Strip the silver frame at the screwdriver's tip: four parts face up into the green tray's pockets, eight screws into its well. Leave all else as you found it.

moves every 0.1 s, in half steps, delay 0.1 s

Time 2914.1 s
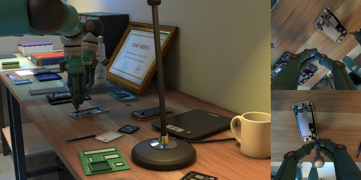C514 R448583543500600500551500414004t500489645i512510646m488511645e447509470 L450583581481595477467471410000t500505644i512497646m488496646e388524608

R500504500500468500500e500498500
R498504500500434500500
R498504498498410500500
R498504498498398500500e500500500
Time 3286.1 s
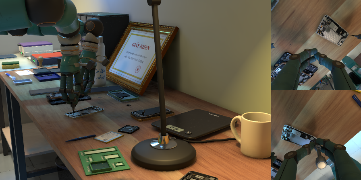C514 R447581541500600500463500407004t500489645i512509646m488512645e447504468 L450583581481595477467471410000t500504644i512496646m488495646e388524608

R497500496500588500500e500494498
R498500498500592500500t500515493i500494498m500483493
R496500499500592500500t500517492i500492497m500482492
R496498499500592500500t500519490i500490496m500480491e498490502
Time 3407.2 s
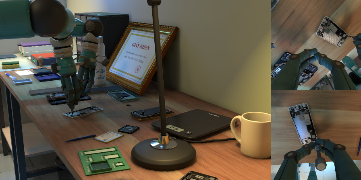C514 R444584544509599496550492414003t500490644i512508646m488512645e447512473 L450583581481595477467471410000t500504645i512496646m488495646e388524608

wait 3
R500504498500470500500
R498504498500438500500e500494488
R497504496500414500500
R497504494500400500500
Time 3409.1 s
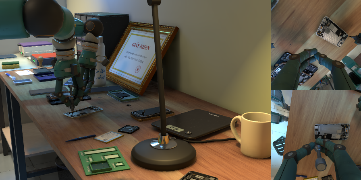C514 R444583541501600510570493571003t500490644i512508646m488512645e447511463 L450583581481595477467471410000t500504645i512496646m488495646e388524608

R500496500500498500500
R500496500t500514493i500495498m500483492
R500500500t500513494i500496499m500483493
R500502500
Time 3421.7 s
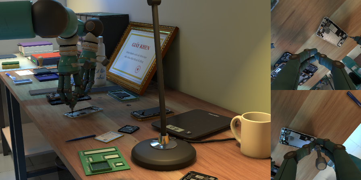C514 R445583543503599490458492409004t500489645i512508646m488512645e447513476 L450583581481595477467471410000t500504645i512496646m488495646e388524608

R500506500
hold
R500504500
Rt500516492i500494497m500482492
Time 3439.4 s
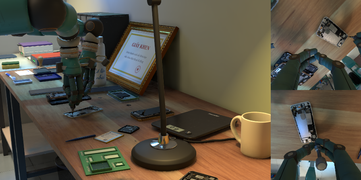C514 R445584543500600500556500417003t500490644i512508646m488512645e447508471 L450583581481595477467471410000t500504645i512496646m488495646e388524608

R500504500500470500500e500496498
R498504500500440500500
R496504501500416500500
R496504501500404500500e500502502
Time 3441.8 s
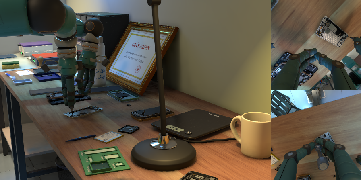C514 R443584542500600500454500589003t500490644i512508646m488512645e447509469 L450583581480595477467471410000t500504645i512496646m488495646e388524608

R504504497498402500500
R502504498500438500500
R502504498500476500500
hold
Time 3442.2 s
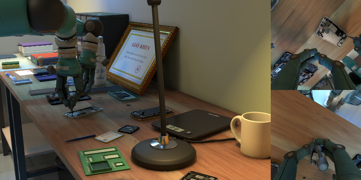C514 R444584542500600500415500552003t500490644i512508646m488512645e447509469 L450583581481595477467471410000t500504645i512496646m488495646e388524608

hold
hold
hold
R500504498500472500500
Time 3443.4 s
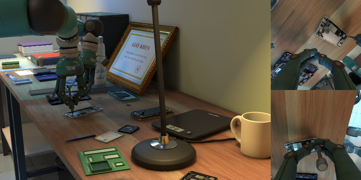C514 R445584542500600500430500429003t500490644i512508646m488512645e448510469 L450583581481595477467471410000t500504645i512496646m488495646e388524609

R502504502498404500500
R500504502498438500500
Rt500519490i500490495m500478489
R500504500
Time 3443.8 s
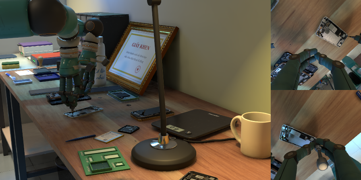C514 R445584543500600499469499405003t500490644i512508646m488512645e448511470 L450583581481595477467471410000t500504645i512496646m488495646e388524609

hold
hold
hold
R500502498
R500500498
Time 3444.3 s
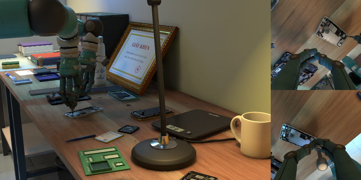C514 R445584542500600499469499405003t500490644i512508646m488512645e448511469 L450583581481595477467471410000t500504645i512496646m488495646e388524609

R500498500e500494498
R500496500t500516492i500492497m500480490e500492498
R500492500t500512494i500495498m500483492e500494498
R500488500e499492496
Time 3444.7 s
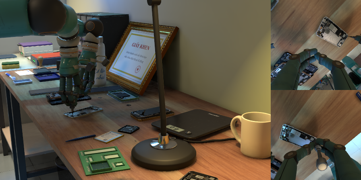C514 R445583542500600499468499405004t500490644i512508646m488512645e448510469 L450583581480595477467471410000t500504645i512496646m488495646e388524609

R500488502500506500500e499492496
R500492500500542500500t500513494e500494498
R500498498500580500500e500496498
R499500496500598500500
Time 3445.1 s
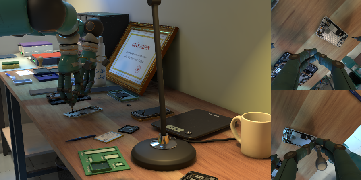C514 R445581542500600499442499419004t500489645i512508646m488512645e447508469 L450583581480595477467471410000t500504645i512496646m488495646e388524609

R497500496502602500500t500515493i500493497m500482491
R495500497500604500500t500518491i500491496m500480490e500496498
R496500499500604500500t500520490i500490495m500478489
R496500501500602500500
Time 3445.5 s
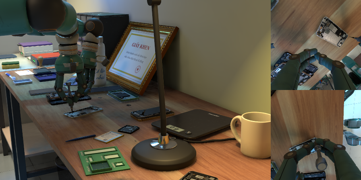C514 R445581542500600500402500481003t500490644i512508646m488512645e447508469 L450583581481595477467471410000t500504645i512496646m488495646e388524608

R496502499500602500500i500490496e500496500
R498500500500604500500
R498498500500604500500
R496498503500604500500e500496500
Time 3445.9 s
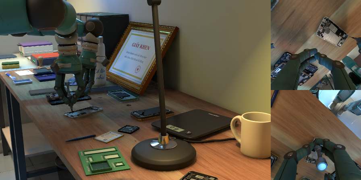C514 R444581542500600500416500554003t500490644i512508646m488512645e447508469 L450583581481595477467471410000t500504645i512496646m488495646e388524609

R496500503500604500500
R496500503500602500500
R498500502500602500500e499494506
R498500502500604500500
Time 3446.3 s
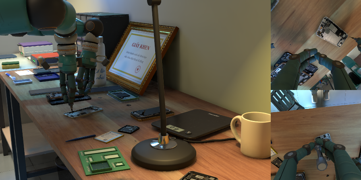C514 R443581542500600500466500594003t500490644i512508646m488512645e447507469 L450583581481595477467471410000t500504645i512496646m488495646e388524609

R499498504500596500500
R500502502500560500500
R500500502500524500500
R500500500t500517492i500492497m500480491
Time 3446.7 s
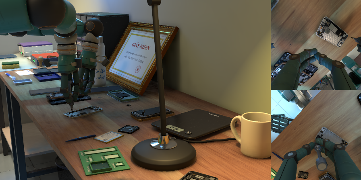C514 R443581543499600499522501598003t500490644i512508646m488512645e447507470 L450583581480595477467471410000t500504645i512496646m488495646e388524609

Rt500513494i500495498m500483492
R500500500500506498500
R500500502500542498500
R501500504500580500500e499492506
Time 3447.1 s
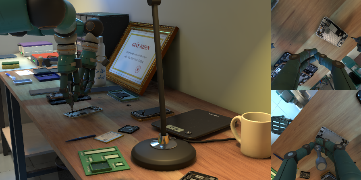C514 R443581543500600499534501594004t500489645i512508646m488512645e447507470 L450583581481595477467471410000t500504645i512496646m488495646e388524609

R503500504502600500500
R503498504502604500500t500515493i500493497m500482491
R502500502500606500500t500518491i500492496m500480490
R502500502500606500500t500520490i500490495m500478489e499494506
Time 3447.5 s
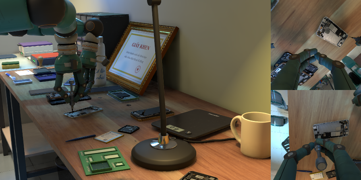C514 R444581543500600500584500554004t500489645i512508646m488512645e447506471 L450583581481595477467471410000t500504645i512496646m488495646e388524609

R504500501500606500500
R504498501502606500500
R504500499500606500500e500496498
R504500499500604500500
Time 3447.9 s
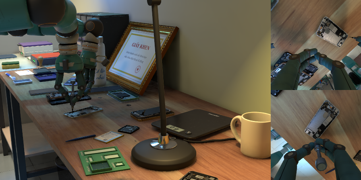C514 R445581544500600500595500469003t500490645i512508646m488512645e447505471 L450583581480595477467471410000t500504645i512496646m488495646e388524608

R504500499500604500500
R504502497500598500500e500494498
R502504498500562500500
R500508500500524500500
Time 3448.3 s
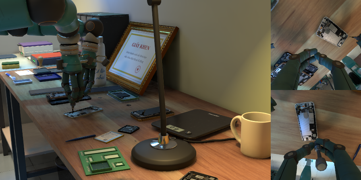C514 R445582543499600500558500418003t500490645i512508646m488512645e447504471 L450583581480595477467471410000t500504645i512496646m488495646e388525609

R502510500t500517492i500492497m500480491
R502510500t500513494i500496498m500483492
R500506500
R498504500
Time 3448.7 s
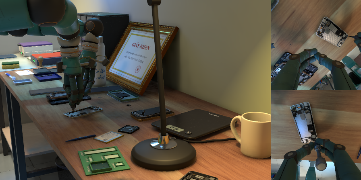C514 R446583543499600500556500417004t500489645i512508646m488512645e447505471 L450583581481595477467471410000t500504645i512496646m488495646e388524609

R500504500i500495498
R500504500
Rt500514493i500494498
Rt500517492i500492497m500481491
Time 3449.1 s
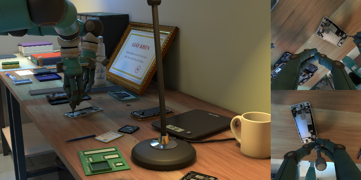C514 R445584543500600500556500417004t500489645i512508646m488512645e447505471 L450583581481595477467471410000t500504645i512496646m488495646e388524609

Rt500519491i500491496m500479490
Rt500520490i500490496m500478489
hold
Rt500519490
R500500498
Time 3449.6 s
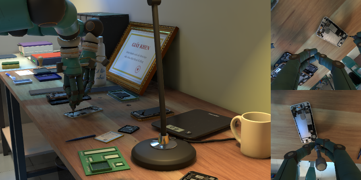C514 R445584543500600500556500417003t500490645i512508646m488512645e447505471 L450583581481595477467471410000t500504645i512496646m488495646e388524609

R500496498
R500494500
R498496500t500514494i500495498m500482492
Rt500513494m500483492
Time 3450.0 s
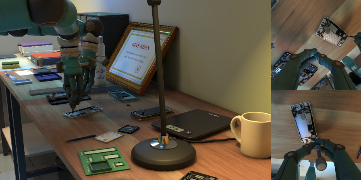C514 R445583543499600500556500417003t500490645i512508646m488512645e447505471 L450583581480595477467471410000t500504645i512496646m488495646e388525609

R500504500
hold
R500504500
R500504500
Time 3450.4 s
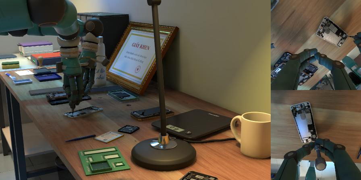C514 R445584543499600500556500417004t500489645i512508646m488512645e447505471 L450583581481595477467471410000t500504645i512496646m488495646e388524609

hold
R500504498t500515493
Rt500517492i500493497m500481491
Rt500519490i500491496m500479490
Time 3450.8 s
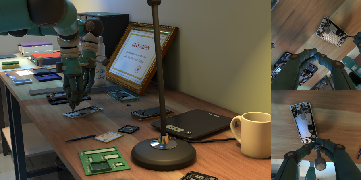C514 R445584543500600500556500417004t500489645i512508646m488512645e447505471 L450583581481595477467471410000t500504645i512496646m488495646e388524609

R500504500t500520489i500490495
Rm500479489
Ri500490496
hold
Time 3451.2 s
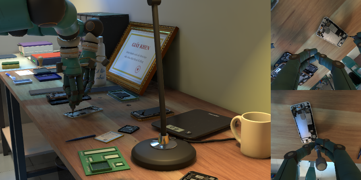C514 R445584543499600500556500417003t500490645i512508646m488512645e447506471 L450583581481595477467471410000t500504645i512496646m488495646e388524609

hold
hold
R500500500
R500496498
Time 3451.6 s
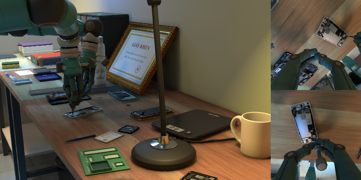C514 R445584543500600500556500417003t500490644i512508646m488512645e447506471 L450583581481595477467471410000t500504645i512496646m488495646e388524609

R500496498t500517492i500492497m500480491
Rt500513494i500495498m500483492
R500500498
R500502498
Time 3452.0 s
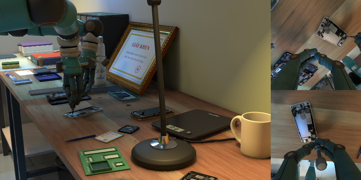C514 R445583543499600500556500417004t500489645i512508646m488512645e447505471 L450583581481595477467471410000t500504645i512496646m488495646e388524609

R500504500
R500504500
R500504500
R500506500
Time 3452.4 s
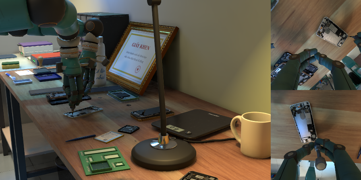C514 R445584543499600500556500417004t500489645i512508646m488512645e447506471 L450583581481595477467471410000t500504645i512496646m488495646e388524609

Rt500515493
Rt500517492i500492497m500481491
Rt500519490i500491496m500479490
Rt500520489i500490495
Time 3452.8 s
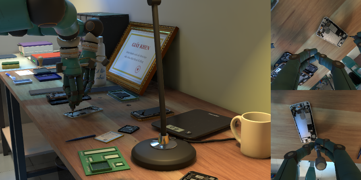C514 R445584543500600500556500417003t500490645i512508646m488512645e447506471 L450583581481595477467471410000t500504645i512496646m488495646e388524609

hold
hold
hold
R500498500
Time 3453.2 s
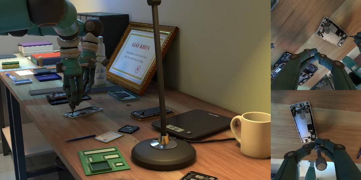C514 R445584543499600500556500417003t500490644i512508646m488512645e447506471 L450583581481595477467471410000t500504645i512496646m488495646e388524609

R500494500
Rt500517492i500492497m500480491
Rt500513494i500496498m500483492
hold
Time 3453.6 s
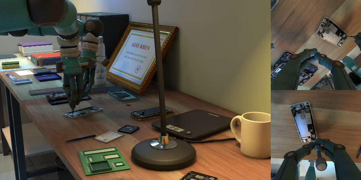C514 R445583543499600500556500417003t500490645i512508646m488512645e447505471 L450583581480595477467471410000t500504645i512496646m488495646e388524609

R500502502i500495498
R500504502m500483493
R500506500
hold
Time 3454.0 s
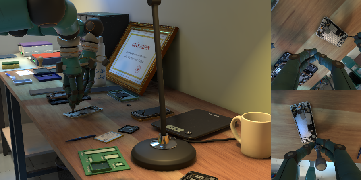C514 R445583543499600500556500417004t500490645i512509646m488512645e447506471 L450583581481595477467471410000t500504645i512496646m488495646e388524609

R500504498
Rt500515492i500493497m500481491
Rt500518491i500491496m500480490
R500504500t500520489i500489495m500478489
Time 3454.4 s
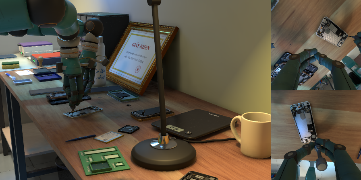C514 R445584543500600500556500417004t500490645i512508646m488512645e447506471 L450583581481595477467471410000t500504645i512496646m488495646e388524609

Rt500519490i500490496
hold
hold
hold
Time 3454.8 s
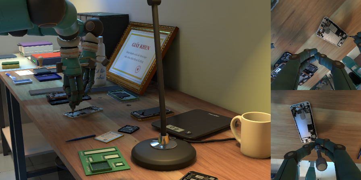C514 R445584543499600500556500417003t500490644i512508646m488512645e447506471 L450583581481595477467471410000t500504645i512496646m488495646e388524609

hold
hold
hold
hold
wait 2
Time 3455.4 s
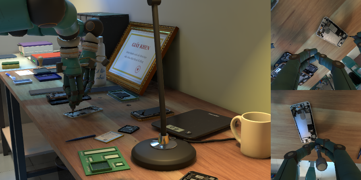C514 R445584543499600500556500417003t500490644i512508646m488512645e447506471 L450583581481595477467471410000t500504645i512496646m488495646e388524609

hold
R498504500500468500500
R498504500500436500500e499498506
R496504501500412500500
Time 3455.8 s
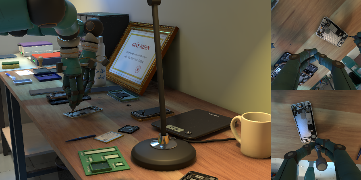C514 R445584543500600500568500427003t500490644i512508646m488512645e447506471 L450583581481595477467471410000t500504645i512496646m488495646e388524609

R496504503500398500500
R496504501500392500500t500517492i500492497m500480491
R496504501500390500500t500519490i500490496m500478490e500502502
R496504499500390500500
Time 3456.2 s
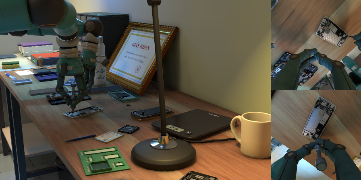C514 R444584543500600500600500491003t500490645i512508646m488512645e447506471 L450583581480595477467471410000t500504645i512496646m488495646e388524608

R494504499498392500500
R495504497498392500500
R495504497500390500500e500500500
R497504494500390500500
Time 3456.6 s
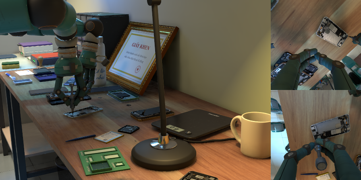C514 R444584543500600500576500565003t500490644i512508646m488512645e447507471 L450583581481595477467471410000t500504645i512496646m488495646e388524608

R499504494500390502500
R499504496498392502500
R499504496498400500500e500500500
R499504496500436500500
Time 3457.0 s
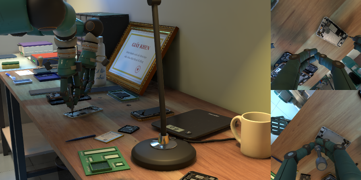C514 R443584542500600500507500600003t500490644i512508646m488512645e447507470 L450583581481595477467471410000t500504645i512496646m488495646e388524609

R502504498500474500500
hold
hold
R500500500
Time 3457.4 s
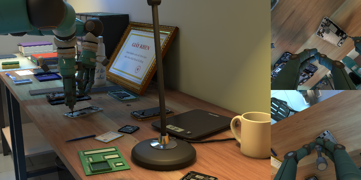C514 R443584542500600500486500599003t500490644i512508646m488512645e447507470 L450583581481595477467471410000t500504645i512496646m488495646e388524608

R500496500
R500496498
Rt500514493i500495498m500482492
Rt500513494m500483492
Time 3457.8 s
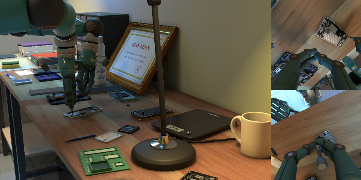C514 R443583542500600500487500599003t500490645i512508646m488512645e447507470 L450583581480595477467471410000t500504645i512496646m488495646e388524608

R498502500
R500504500i500495498
R500504500
R500504500
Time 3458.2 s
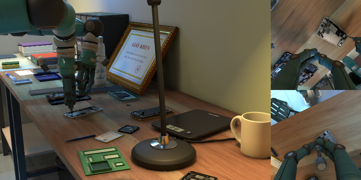C514 R443584542500600500487500599004t500489645i512508646m488512645e447507470 L450583581481595477467471410000t500504645i512496646m488495646e388524608

R500506500
Rt500515493
Rt500517492i500493497m500481491
Rt500519490i500491496m500479490
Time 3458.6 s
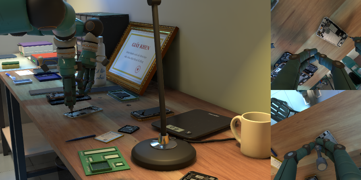C514 R443584542500600500487500599004t500490645i512508646m488512645e447507470 L450583581481595477467471410000t500504645i512496646m488495646e388524608

Rt500520490i500490496
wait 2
R500502500
R500496500
R500494500
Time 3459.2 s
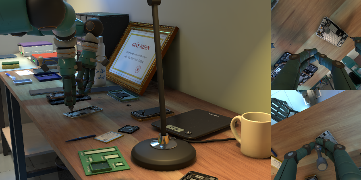C514 R443584542500600500487500599003t500490645i512508646m488512645e447507470 L450583581481595477467471410000t500504645i512496646m488495646e388524608

Rt500517492i500493497m500481491
R500500500t500513493i500496498m500483492
R500502500
R500504500
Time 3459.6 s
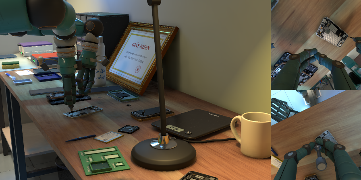C514 R443583542500600500487500599004t500489645i512508646m488512645e447507470 L450583581481595477467471410000t500504645i512496646m488495646e388524608

R500504500t500514494
R500504500
R500504500
hold
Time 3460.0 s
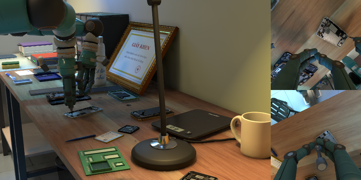C514 R443584542500600500487500599004t500489645i512508646m488512645e447507470 L450583581481595477467471410000t500504645i512496646m488495646e388524608

Rt500516492i500493497m500482491
R500504500t500518491i500492497m500480491
Rt500520489i500490496m500479490
hold
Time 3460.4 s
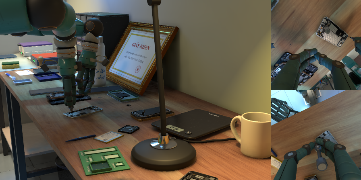C514 R443584542500600500487500599003t500490645i512508646m488512645e447507470 L450583581481595477467471410000t500504645i512496646m488495646e388524608

hold
R500500500
R500496500
hold
